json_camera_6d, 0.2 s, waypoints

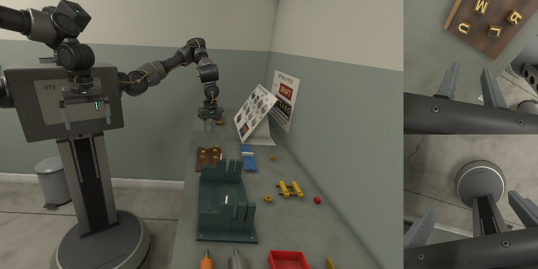R -377 -39 700, -4 91 41, -85 18 -50, 110. L 37 -21 1078, -4 91 41, -95 10 -31, 33. Base. Camera 517, 4 -91 -41
{"right": {"position": [-0.377, -0.039, 0.700], "rotation": [0.526, 0.365, -0.768, -0.849, 0.182, -0.496], "gripper": 0.110}, "left": {"position": [0.037, -0.021, 1.078], "rotation": [0.320, 0.403, -0.858, -0.947, 0.101, -0.305], "gripper": 0.033}, "base": [0.000, 0.000, 0.000]}

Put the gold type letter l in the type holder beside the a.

{"right": {"position": [-0.377, -0.039, 0.700], "rotation": [0.526, 0.365, -0.768, -0.849, 0.183, -0.495], "gripper": 0.110}, "left": {"position": [0.025, 0.035, 1.039], "rotation": [0.369, 0.392, -0.843, -0.929, 0.117, -0.352], "gripper": 0.033}, "base": [-0.001, 0.000, 0.001]}
